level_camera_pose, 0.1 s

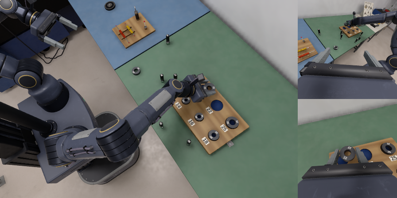R 156 838 381, 73 62 29, 37 0 -93, 52. L -414 615 541, 82 49 -30, -22 -22 -95, 110. Base. Camera 925, -12 92 37, 99 13 0
R539710345573562529537500407052 L397654385582549470478478405110 B500500500

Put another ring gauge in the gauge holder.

R543711337572564526534500406042
